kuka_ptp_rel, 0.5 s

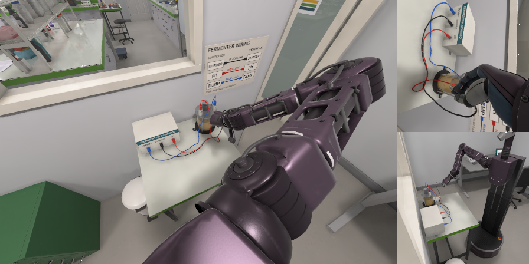R joints 38 107 -82 128 3 -38 49, 329 -465 215, 15 -60 -79, 94 33 -8, 9, tips 13 27 104, 20 49 105, 6 49 105, -8 35 48, -18 34 44. Torso joints 767. Base. Head -48 51. Camera 101 -60 703, 43 -47 -77, -74 -67 0

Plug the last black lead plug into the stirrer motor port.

PTP_REL {A1 -0.07, A2 -2.27, A3 8.45, A4 -11.72, A5 -2.40, A6 -2.05, A7 -10.78}
GRIP(0.0)
